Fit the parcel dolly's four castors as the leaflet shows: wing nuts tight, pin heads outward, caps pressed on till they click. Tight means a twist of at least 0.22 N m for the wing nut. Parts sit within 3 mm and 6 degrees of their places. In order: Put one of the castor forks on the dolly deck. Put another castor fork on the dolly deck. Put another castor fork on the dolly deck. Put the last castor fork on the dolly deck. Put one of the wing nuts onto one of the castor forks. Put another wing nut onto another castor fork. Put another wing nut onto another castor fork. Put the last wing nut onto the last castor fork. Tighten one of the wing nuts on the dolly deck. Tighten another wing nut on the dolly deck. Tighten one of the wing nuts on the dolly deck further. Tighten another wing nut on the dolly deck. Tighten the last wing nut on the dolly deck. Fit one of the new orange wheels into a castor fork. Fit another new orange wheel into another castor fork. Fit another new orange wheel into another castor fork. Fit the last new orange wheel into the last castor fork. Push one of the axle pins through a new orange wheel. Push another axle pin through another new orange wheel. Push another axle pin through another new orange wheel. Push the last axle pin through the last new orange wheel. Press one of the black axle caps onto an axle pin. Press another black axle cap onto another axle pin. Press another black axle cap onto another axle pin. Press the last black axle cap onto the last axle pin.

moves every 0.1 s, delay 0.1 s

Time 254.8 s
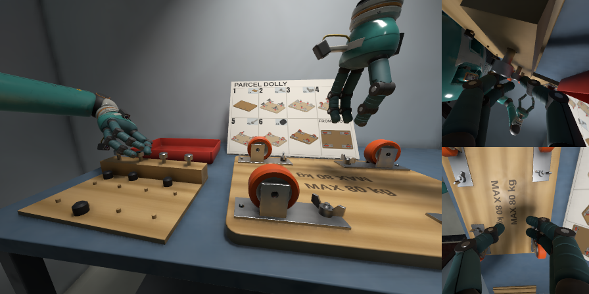C515 R562502322500600500514500599035t500473646i512526647m488526647e614457271 L451520332574542448538537585011t500516645i512484647m488492647e391485291

Lt500488495i500509497m500507496
Lt500481491i500515494m500512493
Lt500481491i500517493m500512493
Lt500484493i500519493m500508496
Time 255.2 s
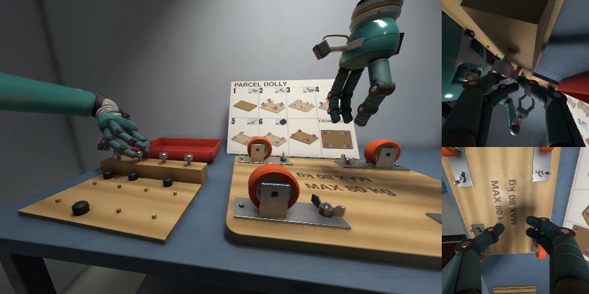C515 R562502322500600500514500599035t500473646i512526647m488526647e614457271 L451520332574542448538537585001t500511643i512484647m488501642e391485291

Li500520492
hold
Li500521491
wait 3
L500488500
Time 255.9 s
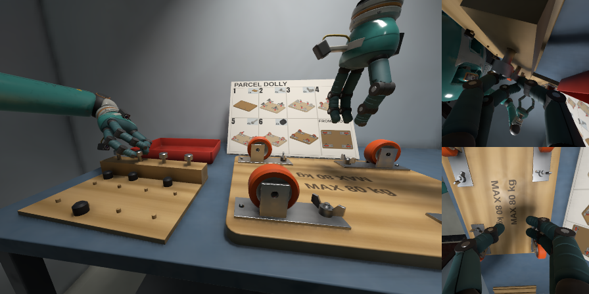C515 R562502322500600500514500599035t500473646i512526647m488526647e614457271 L451520332574542448538537585000t500510644i512484647m488503642e391485291

L500476500
L500470500
L500470500
L500471501
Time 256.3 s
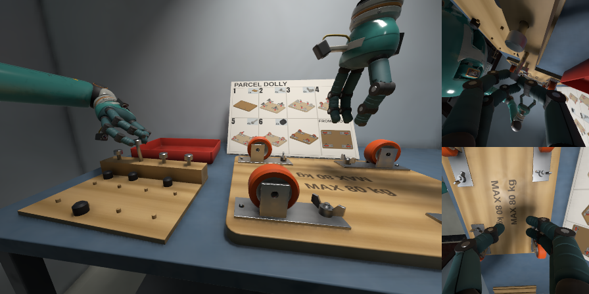C515 R562502322500600500514500599035t500473646i512526647m488526647e614457271 L451512332574542448538537585000t500510644i512484647m488503642e390482291

L500472501
L500482500
L500494500
hold
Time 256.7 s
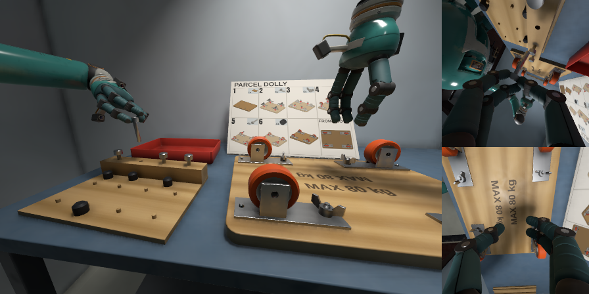C515 R562502322500600500514500599035t500473646i512526647m488526647e614457271 L451501332574542448538537585000t500510644i512484647m488503642e389477291

L500500500
B499500500
B492500500
Li500522490 B480500500
B466499500
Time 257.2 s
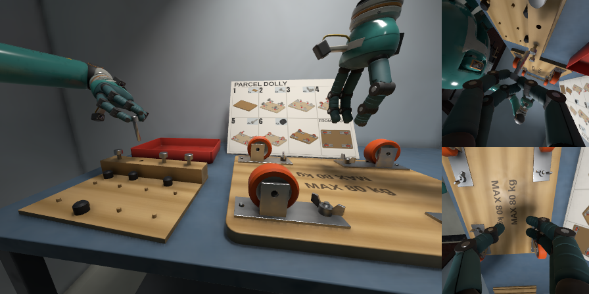C515 R562502322500600500514500599035t500473646i512526647m488526647e614457271 L451501332574542448539537584000t500510644i512484647m488503642e389477290

B454499501
B445500501
B441500500
B441499500
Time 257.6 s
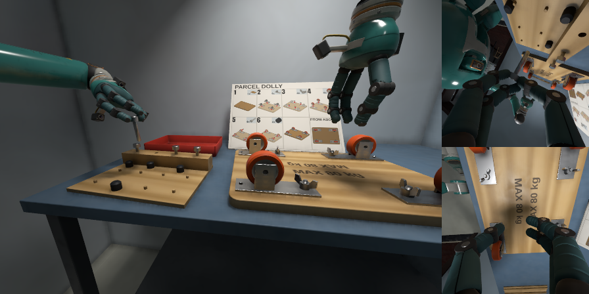C515 R562502322499600500514500599035t500473646i512526647m488526647e614457271 L451501332574542448539537584000t500511644i512484647m488503642e389477291

Lt500486494 B445499501
B452500501
B463500500
B476500500
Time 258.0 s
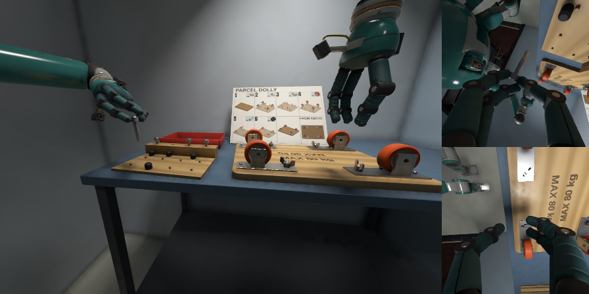C515 R562502322500600500514500599035t500473646i512526647m488526647e614457272 L451500332574542448539537585000t500511644i512484647m488503642e389477292

B490500500
hold
hold
hold
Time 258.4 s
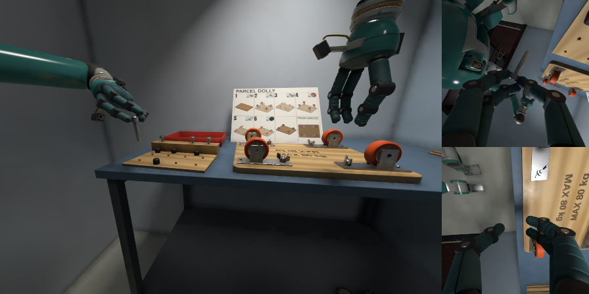C515 R562502322500600500514500599035t500473646i512526647m488526647e615457271 L451501332574542448538537585000t500511644i512484647m488503642e389477291

hold
hold
hold
hold
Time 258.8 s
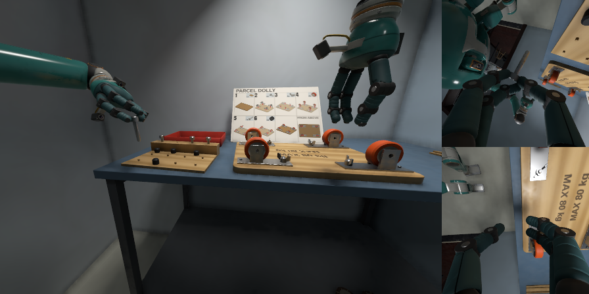C515 R562502322500600500514500599035t500473646i512526647m488526647e615457271 L451501332574542448538537585000t500511644i512484647m488503642e389477291

L514504498511501501500
L528507495523502503500
L535509493528504504500i500523490m500505498
L537510493529505505500
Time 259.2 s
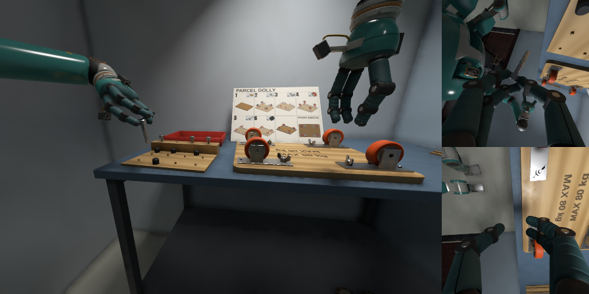C515 R562502322500600500514500599035t500473646i512526647m488526647e615457271 L457503331572552454539524589000t500511644i512484647m488503642e387476289

L538510494529506506500
L539509493529508507500
L539510493529509509500
L539510493528509510500
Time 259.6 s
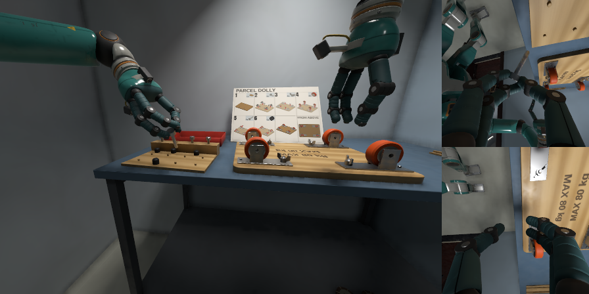C515 R562502322500600500514500599035t500473646i512526647m488526647e614457271 L473508329562574475548489587000t500511644i512484647m488503642e387473290

L539511493526510511500
L539511493525511513500
L540511493525512514500
L539511493524512515500
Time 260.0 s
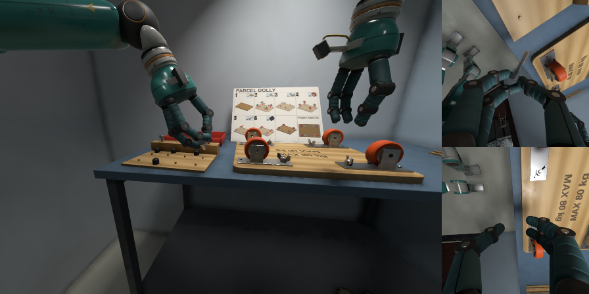C515 R562502322500600500514500599035t500473646i512526647m488526647e615457271 L490514326545589500565467569000t500511644i512484647m488503642e397471297

L539511492523512517500
L539511492522512519500
L539512493520512520500
L537511494517511519500
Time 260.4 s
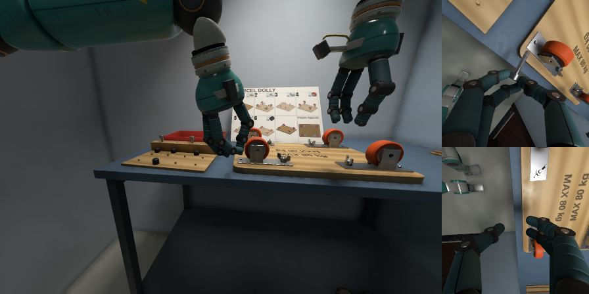C515 R562502322500600500514500599035t500473646i512526647m488526647e614457271 L507519324523594525584468543000t500511644i512484647m488503642e420468307

L528508496512508515500
L517505499508505510500
L507503501504503504500
Li500523489m500505497
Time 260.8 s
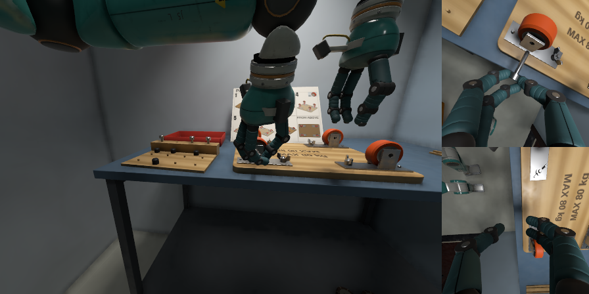C515 R562502322500600500514500599035t500473646i512526647m488526647e614457271 L519523323506591541595482526000t500511644i512484647m488503642e442466310

hold
L500500500500500500500
hold
hold
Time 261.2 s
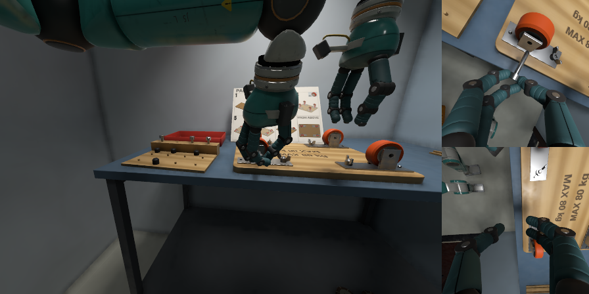C515 R562502322500600500514500599035t500473646i512526647m488526647e614457271 L519523323506591542595482525000t500511644i512485647m488504642e443466310

hold
L501501504503495499500
L503502508505492499500e510498499
L503502506504494500500
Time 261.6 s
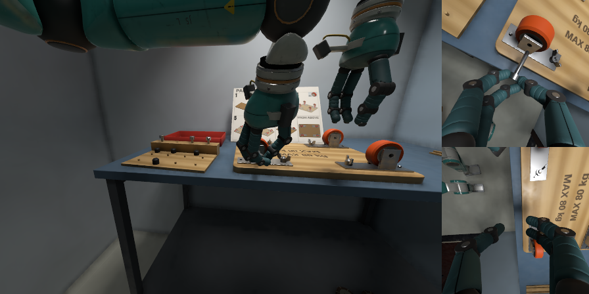C515 R562502322500600500514500599035t500473646i512526647m488526647e615457271 L519523324504589545594481529000t500511644i512485647m488504642e444466310

hold
L499501500
hold
hold
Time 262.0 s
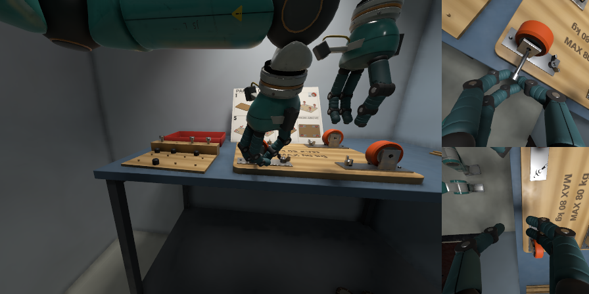C515 R562502322500600500514500599035t500473646i512526647m488526647e615457271 L520524326502588547593481532000t500511644i512485647m488504642e446466310

hold
L500500502
L499499504499500500500
L500499505
L501500505
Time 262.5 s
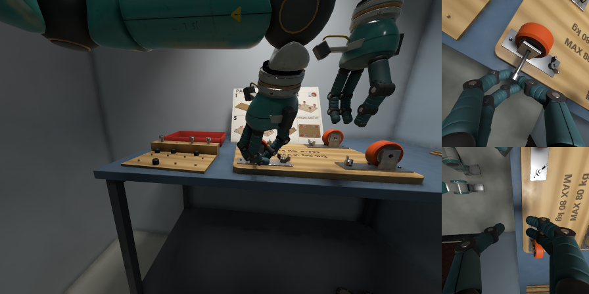C515 R562502322500600500514500599035t500473646i512526647m488526647e614457271 L519524327502589546593481532000t500511644i512485647m488504642e446465310

L500500503
L500500501
hold
hold
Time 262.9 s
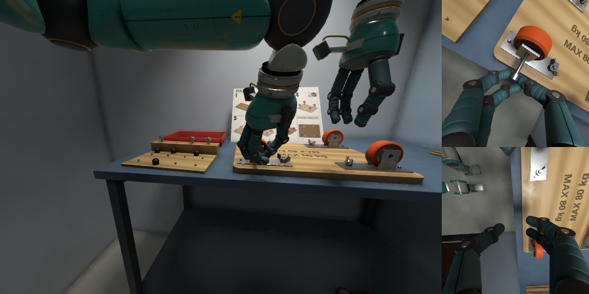C515 R562502322500600500514500599035t500473646i512526647m488526647e614457271 L520524328503589546593481532000t500511644i512485647m488504642e445465310

hold
L500500504t500486494i500524488
L501500508
L502500512
L502500513
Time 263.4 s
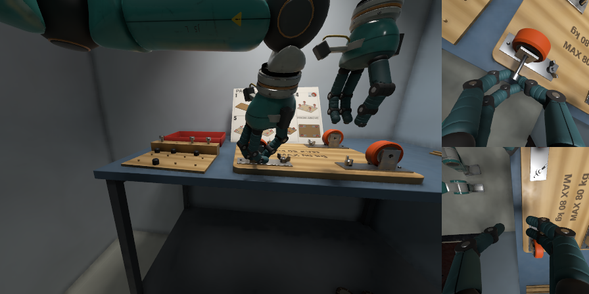C515 R562502322500600500514500599035t500473646i512526647m488526647e614457271 L520524330502589546593481532000t500512645i512485646m488504642e445466310

L502500513
L501500512
L501500507
hold
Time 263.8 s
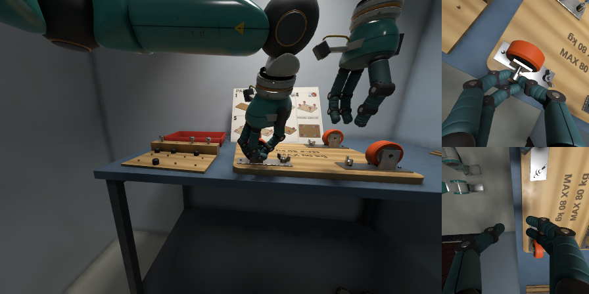C515 R562502322500600500514500599035t500473646i512526647m488526647e614457271 L521524335502589546593481532000t500512645i512485646m488504642e446466310

hold
Lt500489495i500518492m500504498
Lt500496499i500506498m500501500
Lt500501500i500499500m500499500
Lt500502500i500498500m500498500
Lt500503500i500497500m500497500
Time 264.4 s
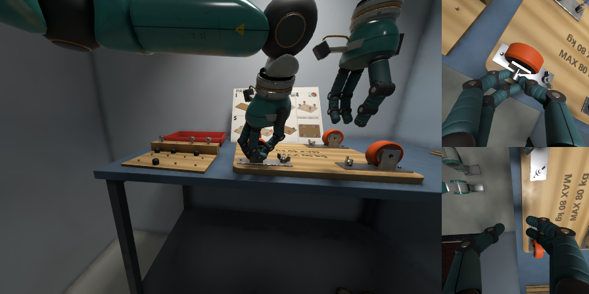C515 R562502322500600500514500599035t500473646i512526647m488526647e614457271 L521524336503589546593481532002t500513645i512484646m488503643e446466310

Lt500504500i500497500m500495500
Lt500508500i500493500m500483503
Lt500506500i500496500m500482503
Li500499500m500484503
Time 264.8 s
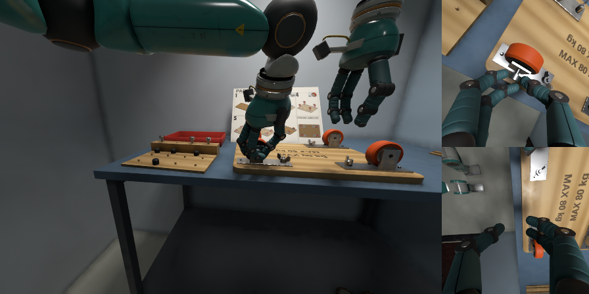C515 R562502322500600500514500599035t500473646i512526647m488526647e614457271 L521524336503589546593481532012t500518645i512480647m488497643e446466310

Lt500501500i500502500m500491502
hold
hold
Li500501500m500498500
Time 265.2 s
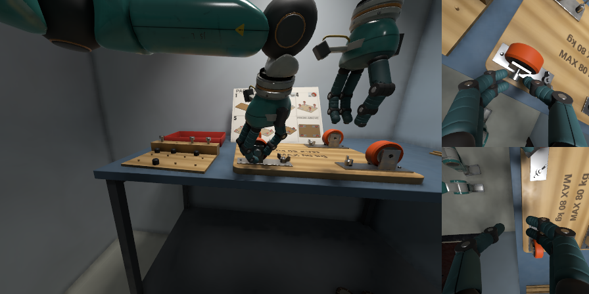C515 R562502322500600500514500599035t500473646i512526647m488526647e614457271 L521524336503589546593481532024t500521645i512480647m488481646e446466310

hold
Lm500499500
hold
L499500499
L495500491
L490500484
L486501490
L485501502
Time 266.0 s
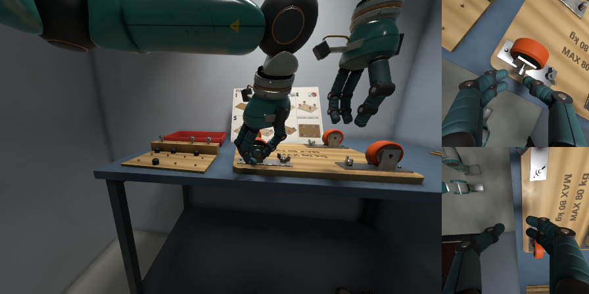C515 R562502322500600500514500599035t500473646i512526647m488526647e614457271 L519524332503589546593481532024t500521645i512480646m488480646e444466310

L491501509
L497500510
L500500506
L501499502
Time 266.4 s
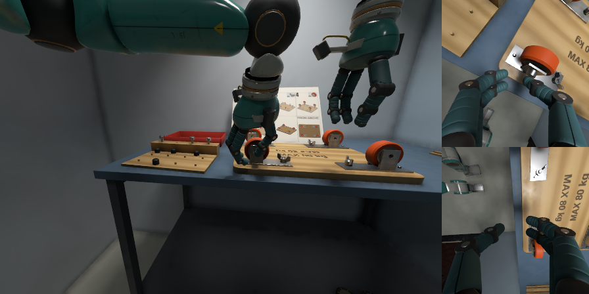C515 R562502322500600500514500599035t500473646i512526647m488526647e615457271 L515524334503589546593481532024t500521645i512480646m488480646e440466310

L506496499t500501501
L511492495
L512492494
L509494494
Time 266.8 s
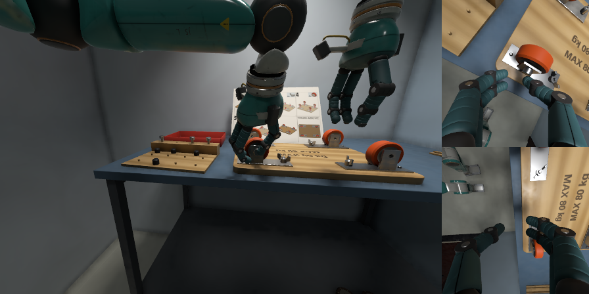C515 R562502322500600500514500599035t500473646i512526647m488526647e615457271 L517523333503589546593481532024t500521646i512480646m488480646e442465310

L505497496
hold
hold
hold
hold
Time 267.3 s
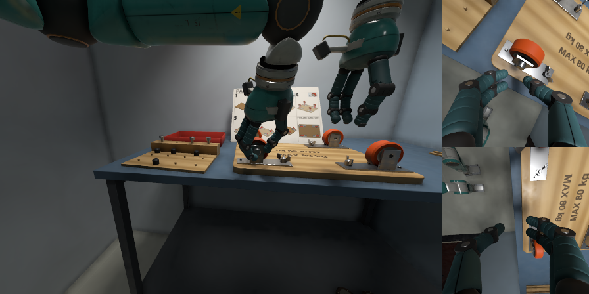C515 R562502322500600500514500599035t500473646i512526647m488526647e614457271 L520521332503589546593481532024t500521646i512480646m488480646e445464310

R484502512504500506500t500502499i500498499m500498499 L491492496497500500500
R467505524509501512500t500506499i500496499m500496499 L480484491493500500500
R458506528511501515500t500504500i500496500m500496500 L469482488489500501500
R457506529511501516500t500502500i500498500m500498500 L462484486486500501500
